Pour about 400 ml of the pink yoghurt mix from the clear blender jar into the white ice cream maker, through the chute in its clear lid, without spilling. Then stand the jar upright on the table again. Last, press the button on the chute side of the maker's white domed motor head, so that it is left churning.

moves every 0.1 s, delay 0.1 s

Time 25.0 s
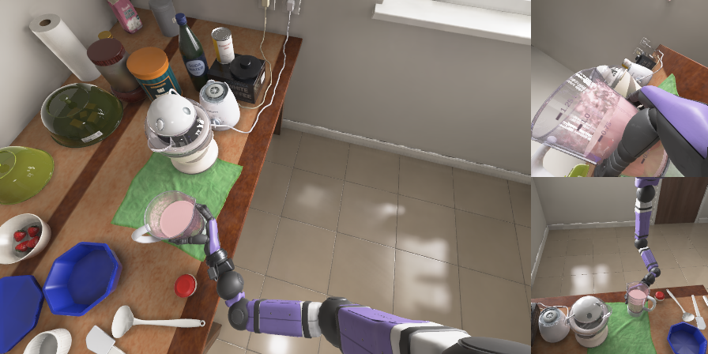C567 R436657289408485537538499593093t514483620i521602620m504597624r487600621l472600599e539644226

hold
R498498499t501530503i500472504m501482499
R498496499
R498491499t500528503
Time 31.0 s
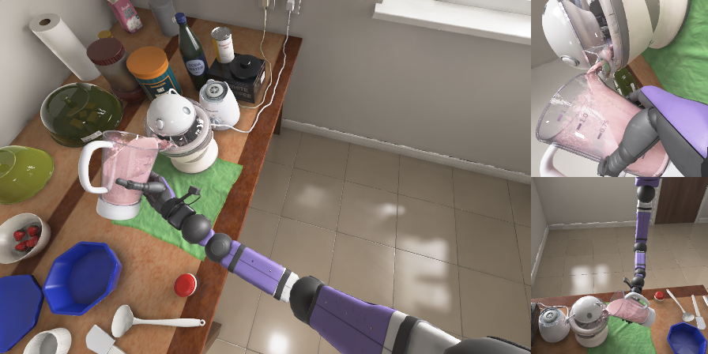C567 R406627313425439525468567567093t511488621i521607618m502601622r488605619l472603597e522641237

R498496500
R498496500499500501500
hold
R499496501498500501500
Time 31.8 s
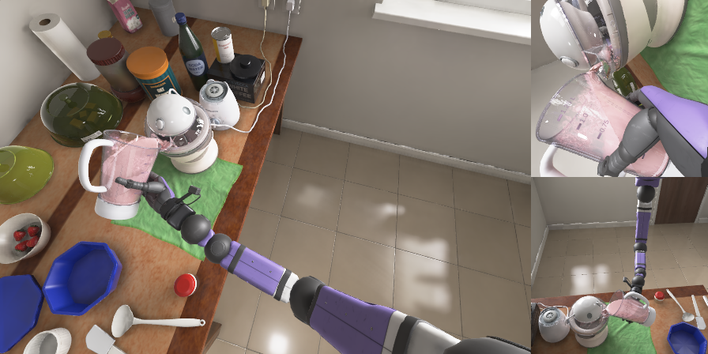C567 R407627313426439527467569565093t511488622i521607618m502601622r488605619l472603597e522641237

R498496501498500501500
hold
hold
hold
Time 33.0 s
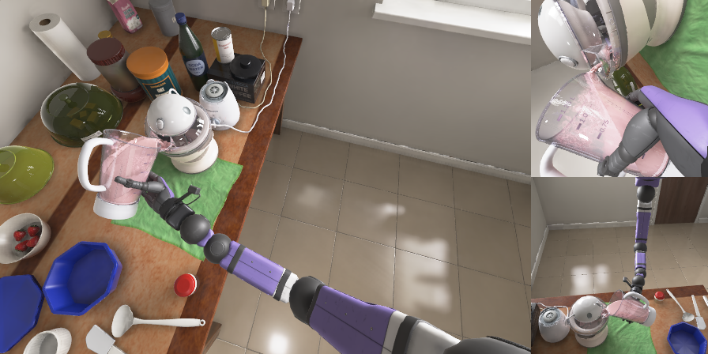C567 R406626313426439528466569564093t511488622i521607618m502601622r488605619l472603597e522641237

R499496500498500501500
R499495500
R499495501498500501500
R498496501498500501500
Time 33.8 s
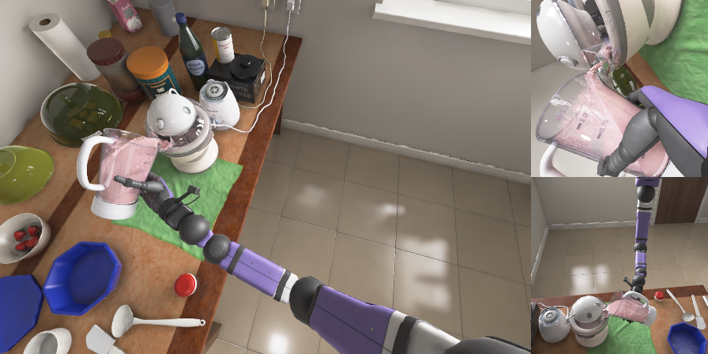C567 R406625313427438529466570562093t512488622i521607618m502601622r488605619l472603597e522641237

R499496501
R498496501499500501500
hold
R498496501498500501500
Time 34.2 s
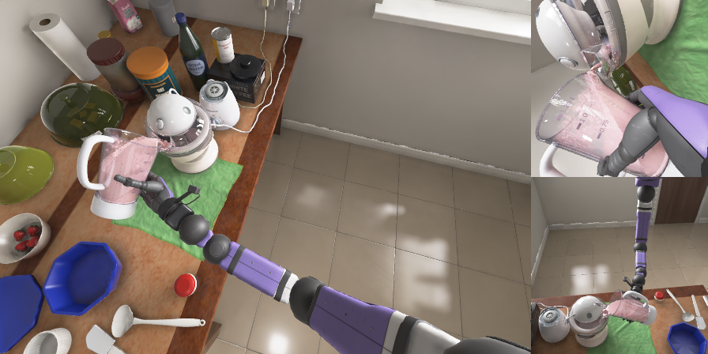C567 R407625313427438530465571561093t512488622i521607618m502601622r488605619l472603597e522641237

hold
hold
hold
hold
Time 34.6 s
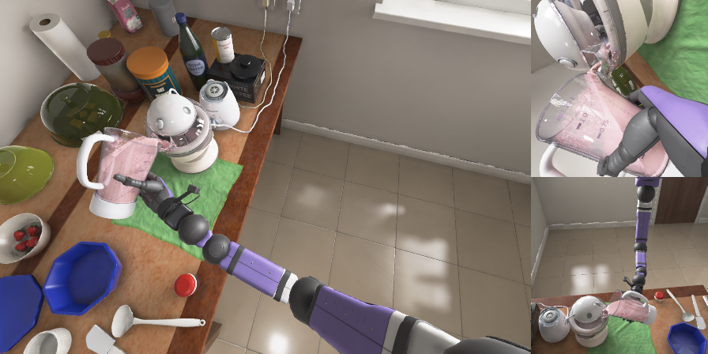C567 R406625313428438531465572560093t512488622i521607618m502601622r488605619l472603597e522641237

hold
hold
hold
hold
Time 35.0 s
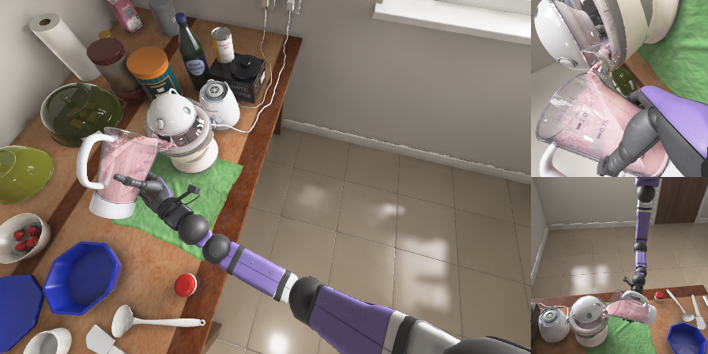C567 R406625313428438531465572560093t512488622i521607618m502601622r488605619l472603597e522641237

hold
R499498500
hold
R499497501499500501500
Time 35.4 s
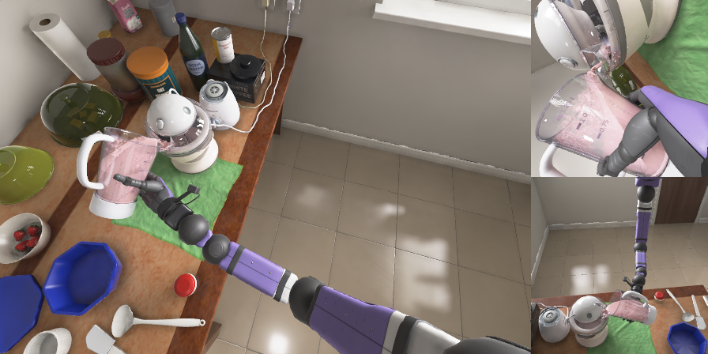C567 R406625313428438531465572560093t512488622i521607618m502601622r488605619l472603597e522641237

R499495501498500501500
R499494501497500501500
hold
R498497501498500501500
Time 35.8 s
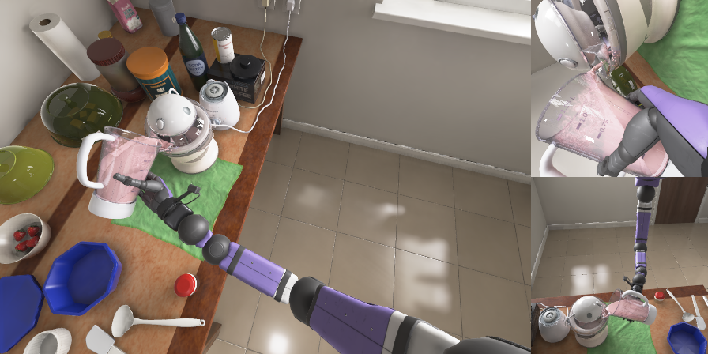C567 R407624313428438532464572559093t512488622i521607618m502601622r488605619l472603597e522641237

hold
R498497501499500501500
R499497501498500501500
hold
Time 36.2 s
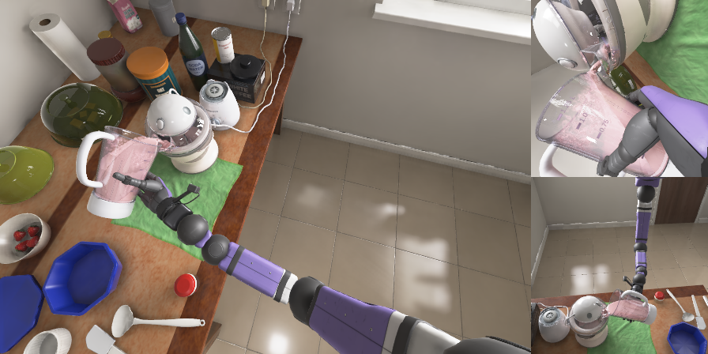C567 R407624313428438533464573558093t512488622i521607618m502601622r488605619l472603597e522641237

hold
hold
hold
hold
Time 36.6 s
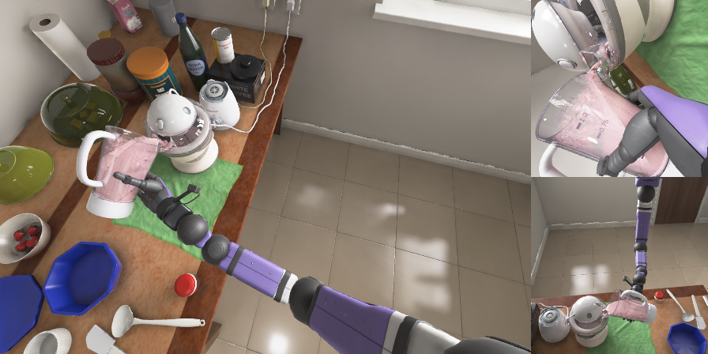C567 R407624313429438533463573557093t512488622i521607618m502601622r488605619l472603597e522641237

hold
hold
hold
hold
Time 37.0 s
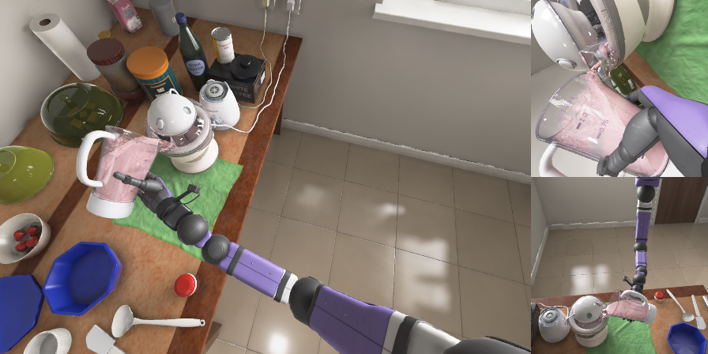C567 R407624313429438533463573557093t512488622i521607618m502601622r488605619l472603597e522641237

hold
hold
hold
hold
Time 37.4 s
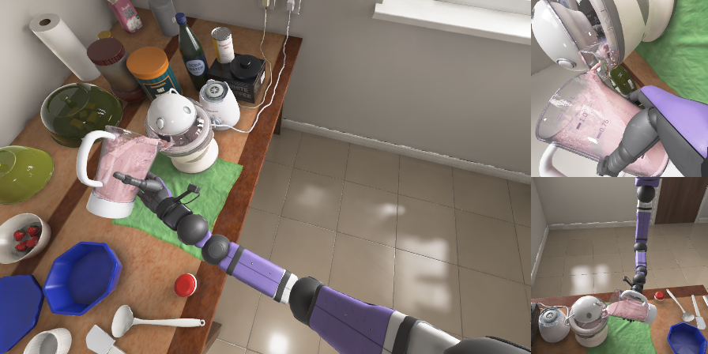C567 R407624313429438533463573557093t512488622i521607618m502601622r488605619l472603597e522641237

hold
R498497501
hold
R499497500499500501500
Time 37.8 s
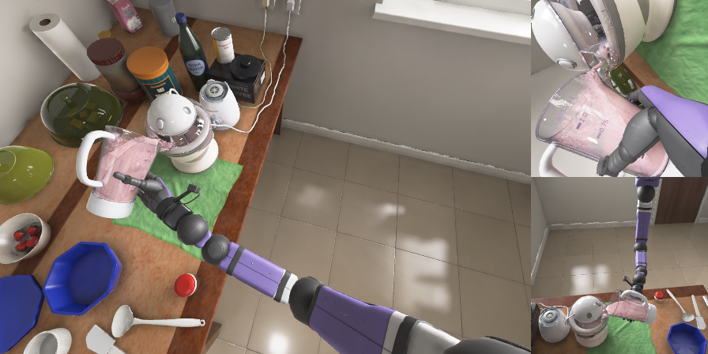C567 R407623313429438533463573557093t512488622i521607618m502601622r488605619l472603597e522641237

R499497500
hold
R498497501499500501500
R499497501
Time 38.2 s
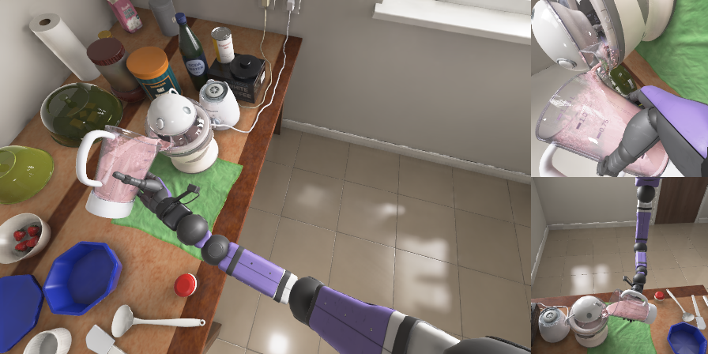C567 R407623313429438534463573557093t512488622i522607618m503601622r488605619l472603597e522641237

R499497501
R499497501
R499497501498500501500
R499497501499500500500
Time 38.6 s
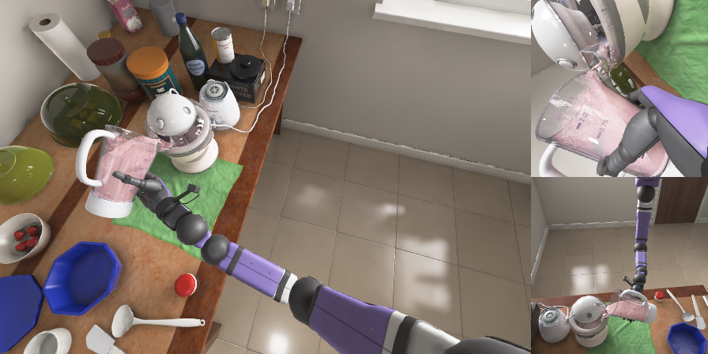C567 R407623313429438534463574557093t512488622i522607618m503601622r488605619l472603597e522641237

R499500500502500499500
R499503500506500497500
R499507500510500495500
R498509501512500494500
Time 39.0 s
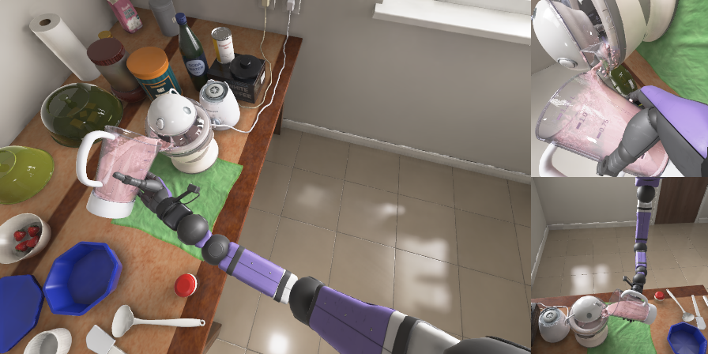C567 R407624313428438532464572559093t513488622i522607618m503601622r488605619l472603597e522641237

R499509501512500494500
R499508501512500494500
R500508501512500494500
R500507502512500494500
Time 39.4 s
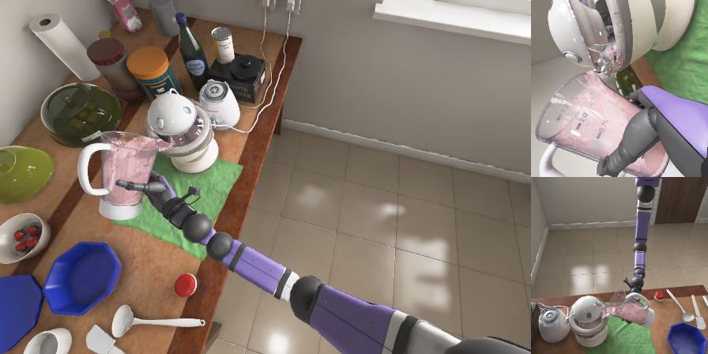C567 R406628313422440521470563572093t512488622i522607618m503601622r488605619l472603597e522641238

R500505502511500495500
R499503502510500496500
R499501501506500497500
hold
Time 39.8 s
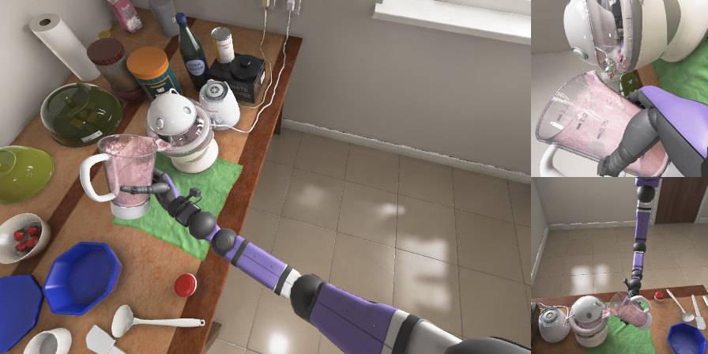C567 R407632313418444511475552582093t512488622i521606618m502601622r488605619l472603597e523641239

hold
hold
hold
hold
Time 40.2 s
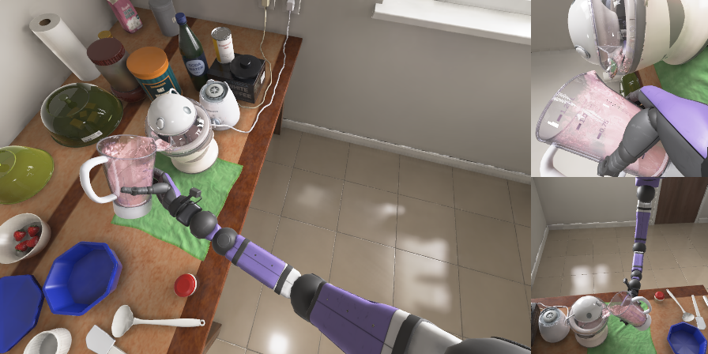C567 R407632313417445509476551583093t511488622i521606618m502601622r488605619l472603597e523641239

hold
hold
hold
hold
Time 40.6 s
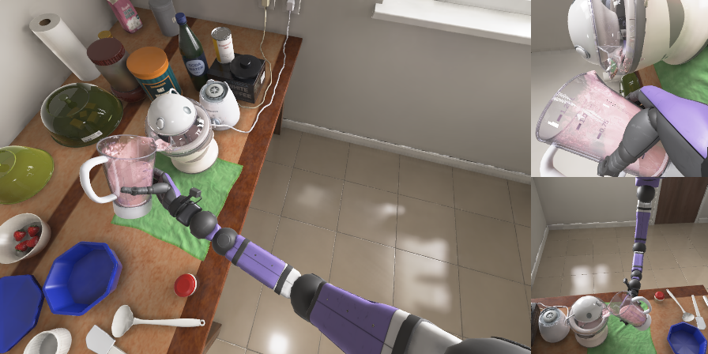C567 R407632313417445509476551583093t511488622i521606618m502601622r488605619l472603597e523641239

hold
hold
hold
hold
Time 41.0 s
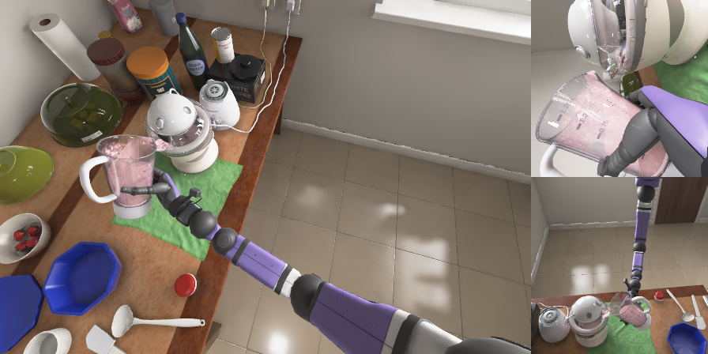C567 R407632313417445509476551583093t511488622i521606618m502601622r488605619l472603597e523641239

hold
hold
hold
hold
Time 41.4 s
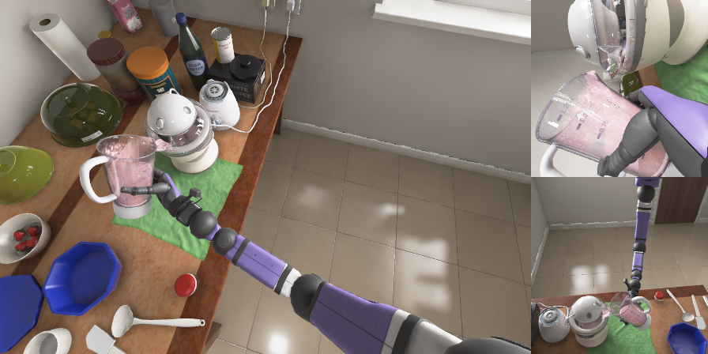C567 R407632313417445509476551583093t511488622i521606618m502601622r488605619l472603597e523641239

hold
hold
hold
hold
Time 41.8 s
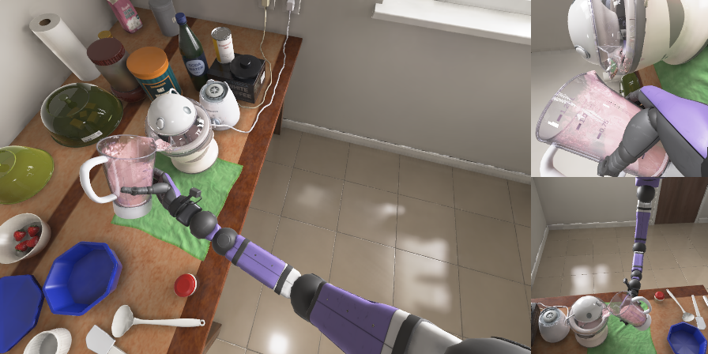C567 R407632313417445509476551583093t511488622i521606618m502601622r488605619l472603597e523641239

hold
hold
hold
hold
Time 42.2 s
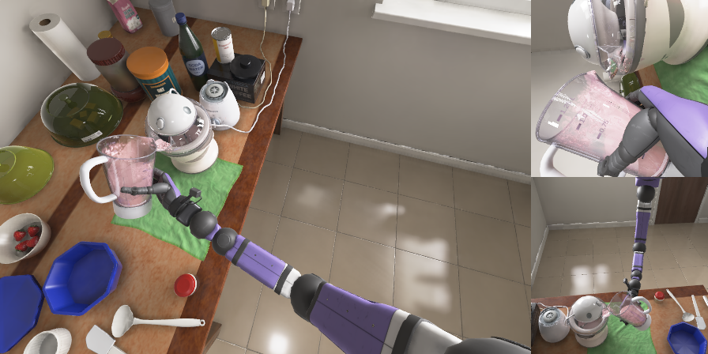C567 R407632313417445509476551583093t511488622i521606618m502601622r488605619l472603597e523641239

hold
hold
hold
hold
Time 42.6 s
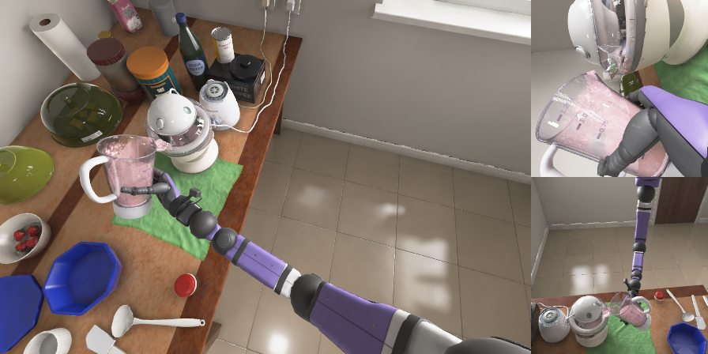C567 R407632313417445509476551583093t511488622i521606618m502601622r488605619l472603597e523641239

hold
hold
hold
hold
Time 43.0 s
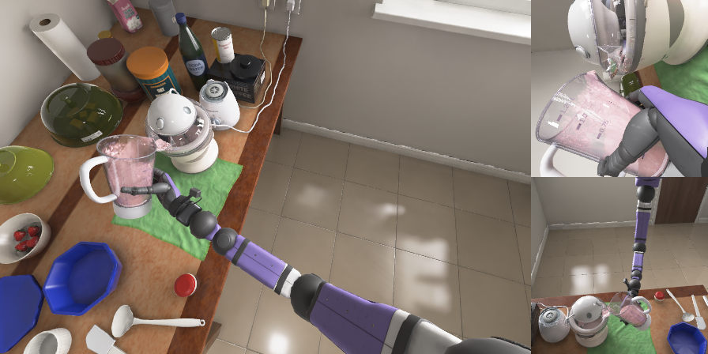C567 R407632313417445509476551583093t511488622i521606618m502601622r488605619l472603597e523641239

hold
hold
hold
hold
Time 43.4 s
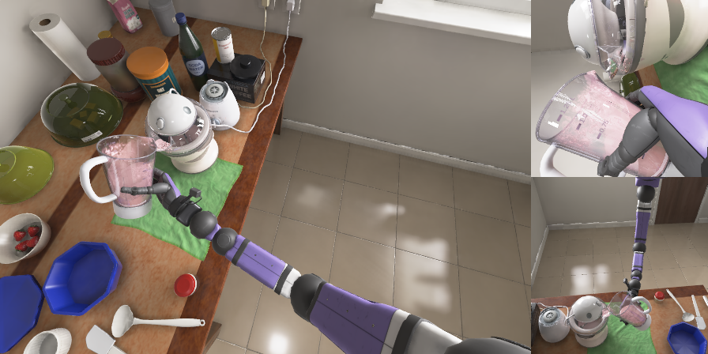C567 R407632313417445509476551583093t511488622i521606618m502601622r488605619l472603597e523641239

R498499500501500500500
R498501498504499499500
R499505495509499497500
R500507493513498495500
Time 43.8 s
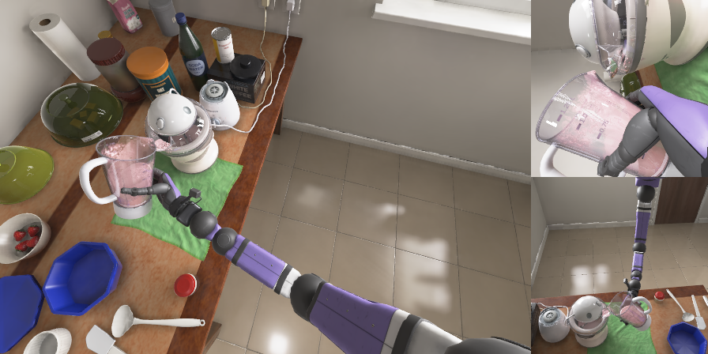C567 R406632312416446507476549584093t511488622i521606618m502601622r488605619l472603597e523641239

R501509491515498494500
R503509491515498494500
R507510489514497494500
R511511488514497494500
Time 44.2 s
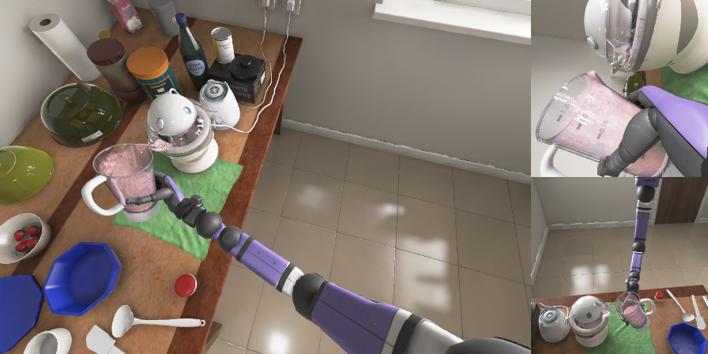C567 R407637308412453494477532592093t511488621i521606618m502601622r488605619l472603597e524641239

R519512485514496494500
R526513482514495494500
R532515480514494493500
R532516480513494494500
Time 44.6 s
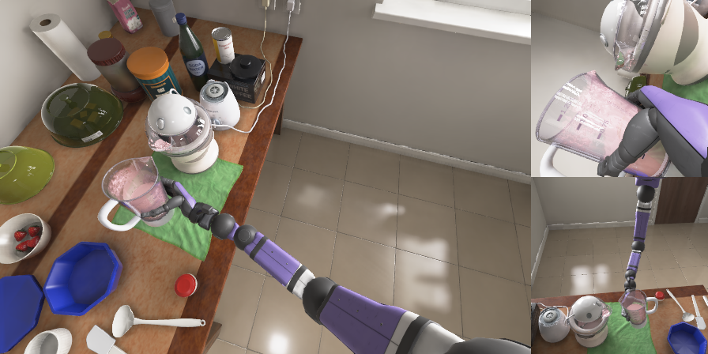C567 R415643301409464480474515595093t511488621i521606618m502601622r487605619l472603597e532643236

R525517484510495496500
R517519489507496497500
R508517495
R502511499
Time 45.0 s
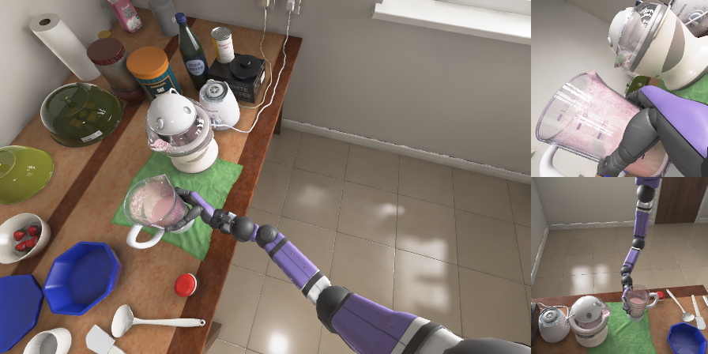C567 R426651293408475469468502595093t512488622i521606618m502601622r487605619l472603597e539644232

R498505500
hold
R499499500500500500500
hold
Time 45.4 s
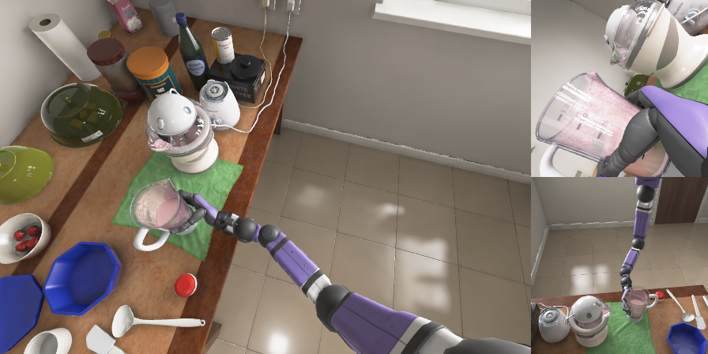C567 R426655293408475468467501594093t512488622i521606618m502601622r487605619l472603597e538644233

hold
R499498501
hold
hold
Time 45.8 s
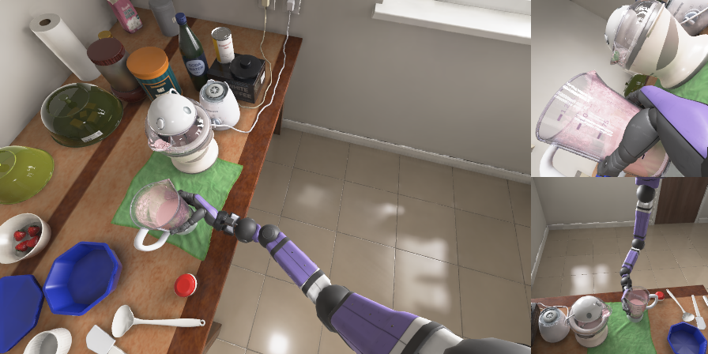C567 R426655293408475468467501594093t512488622i521606618m502601622r487605619l472603597e538644233

R499499500
R499502500
R499504500
R499504500t503538500m502478500
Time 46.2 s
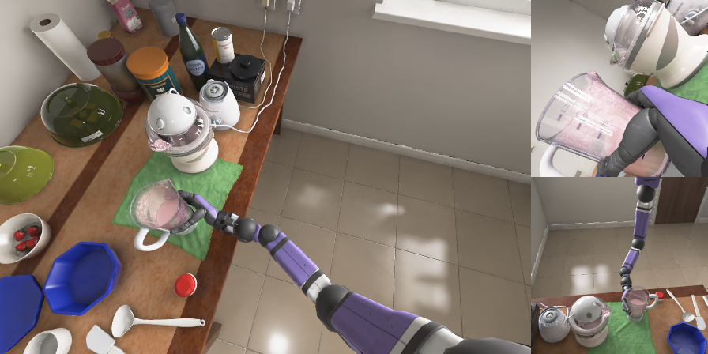C567 R426655293408475468467501594093t512488622i521606618m502601622r487605619l472603597e538644233

R499503501
R499503501
R499503501
R499505500
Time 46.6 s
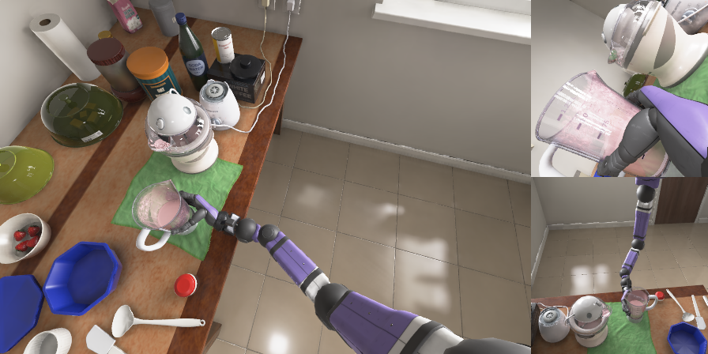C567 R426657293408475468467501594093t512488622i521606618m502601622r487604620l472603597e537644234

R499498500500500500500
Rt499539500r500496501
hold
R499499500
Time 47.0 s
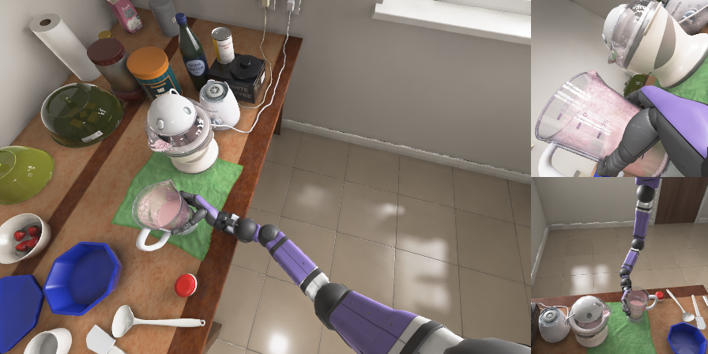C567 R426657293408475468467501594093t512488622i521606618m502601622r487604620l472603597e537644234

hold
hold
hold
hold
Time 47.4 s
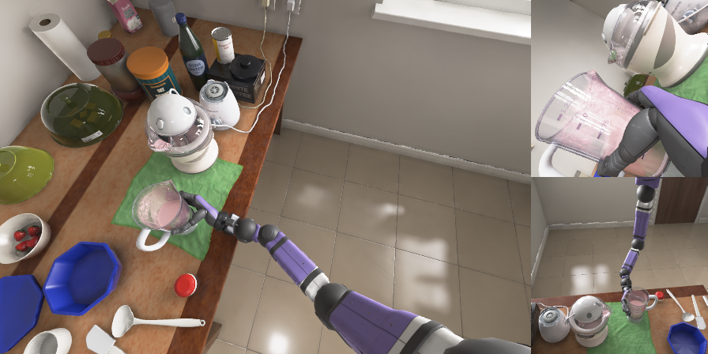C567 R426657293409475468467501594093t512488622i521606618m502601622r488604619l472603597e537644234

hold
hold
hold
hold
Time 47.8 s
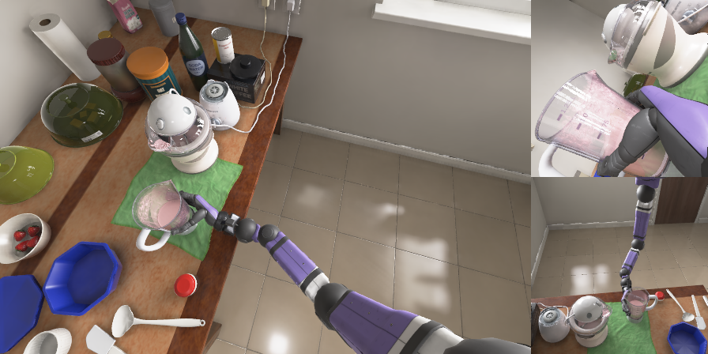C567 R426657293409475468467501594093t512488622i521606618m502601622r488604619l472603597e537644234

hold
hold
hold
hold
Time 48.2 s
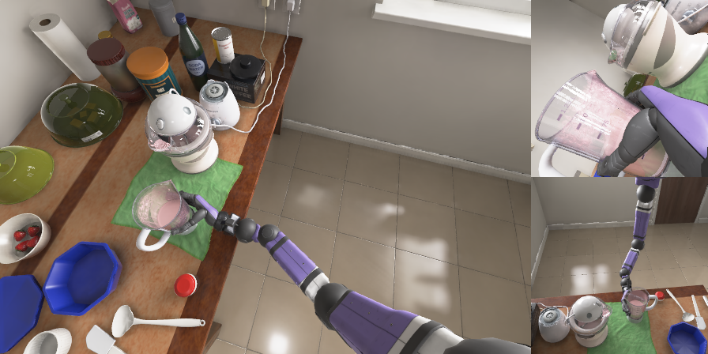C567 R426657293409475468467501594093t512488622i521606618m502601622r488604619l472603597e537644234

hold
hold
hold
hold
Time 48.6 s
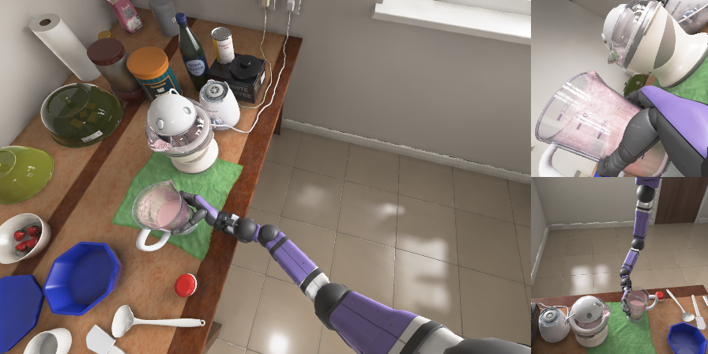C567 R426657293409475468467501594093t512488622i521606618m502601622r488604619l472603597e537644234

Rt500539500i500468506r501495501
hold
hold
hold
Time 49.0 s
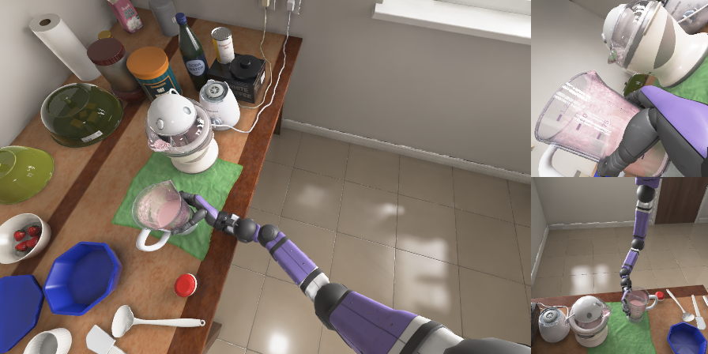C567 R426657293409475468467501594093t512487621i522606618m503601622r488603619l472603597e537644234

hold
hold
hold
hold
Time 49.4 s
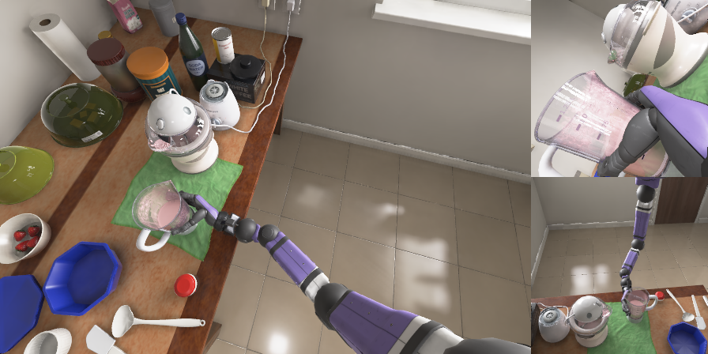C567 R426657293409475468467501594093t511487621i522606618m503601622r488603619l472603597e537644234

R499499500500500500500
hold
hold
hold
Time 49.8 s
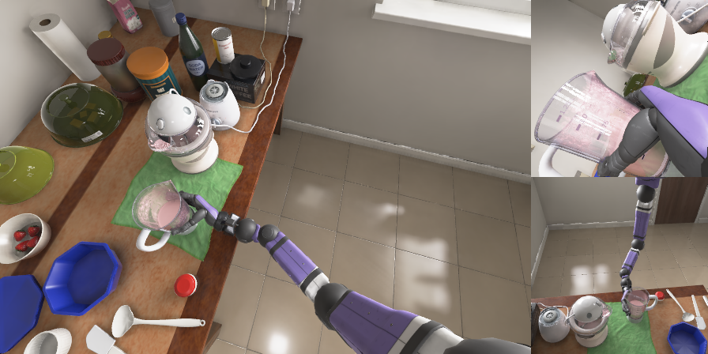C567 R426657293409474468467501594093t511487621i522606618m503601622r488603619l472603597e537644234

R500500500t501528503i499478505m501485500r500497501
Rt500508501i500494502m500496500r500499500
Rt500499500i500501500m500501500r500501500l500501499
Rt500498499i500502499m500502500r500498501l500503498
